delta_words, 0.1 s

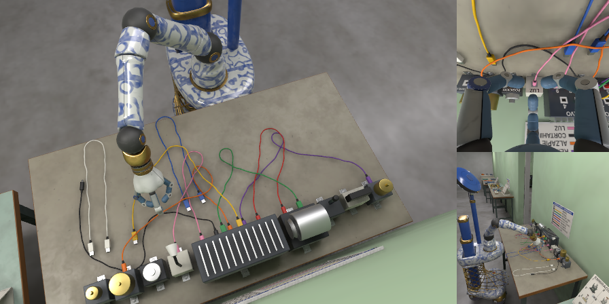R -191 991 243, 20 84 -51, 96 -27 -7, 30, tips 0 -23 133, 20 11 133, -19 11 132. Base. Camera 1086, 2 92 40, 100 -2 0

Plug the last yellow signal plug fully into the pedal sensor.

R left 46 down 18 near 20 tipnear 1t500500500i500500500m500500500 B500500500
